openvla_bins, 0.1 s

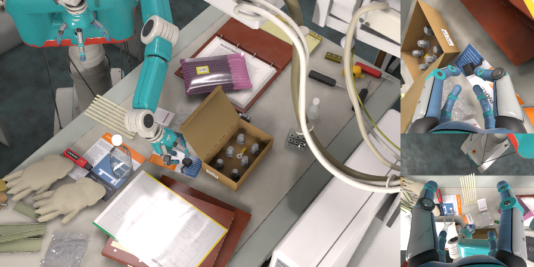R -347 -280 1748, -1 57 82, 100 -7 6, 126, tips 0 -73 123, 72 0 123, 0 72 123, -72 0 123. L -65 65 1863, 52 48 71, -38 87 -31, 37, tips 0 25 123, 25 0 124, 0 -25 123, -25 0 123. Camera 1631, 1 -57 -82

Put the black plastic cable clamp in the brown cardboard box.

128 128 128 128 128 128 255 128 128 128 128 128 128 128 128 128 128 128 128 133 132 135 128 128 128 75 128 128 128 128 128 128 128 128 128 128 128 128
